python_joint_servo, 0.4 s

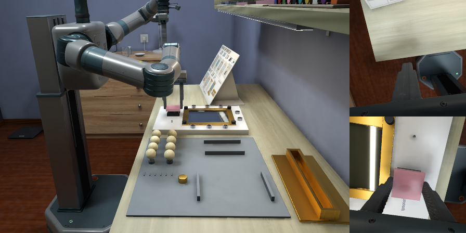R joints 78 32 -79 125 83 -99 3, 470 -106 65, 0 0 -100, -100 2 0, 65. L joints 120 66 -86 128 -61 106 -114, 402 340 301, 0 0 -100, 0 -100 0, 0. Torso joints 633. Base. Camera 557 -1406 512, -6 93 -36, 100 5 -3
right.servo_j([1.358, 0.561, -1.386, 2.186, 1.456, -1.734, 0.052])
right.gripper.move(0.065)
left.servo_j([2.093, 1.160, -1.504, 2.233, -1.059, 1.853, -1.983])
left.gripper.move(0.000)
torso.move(0.633)
base.move(0.000, 0.000, 0.000)

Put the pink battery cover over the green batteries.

right.servo_j([1.345, 0.563, -1.394, 2.183, 1.438, -1.726, 0.046])
right.gripper.move(0.055)
